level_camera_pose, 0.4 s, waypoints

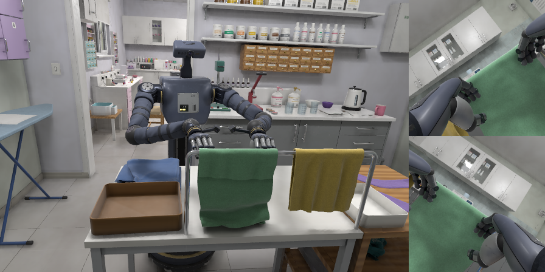R 30 359 823, 22 71 -67, 15 -71 -69, 38, tips 15 21 124, 21 75 125, 4 72 125, -12 74 122, -29 74 110. L 204 359 839, -6 71 -71, -1 71 71, 36, tips 15 -21 124, 21 -71 126, 4 -72 125, -12 -72 122, -29 -75 110. Base. Camera 614, 1 31 95, 100 -4 0
R508590456522571433515429431038t500500500i500500500m500500500r500500500l500500500 L551590460494571429499571571036t500500500i500500500m500500500r500500500l500500500 B500500500

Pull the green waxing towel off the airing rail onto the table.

R508590456522571433515429431046t500495500i500503500m500505500r500504500l501506499 L551590460494571429499571571046t500504500i500495500m500494500r500494500l501494500
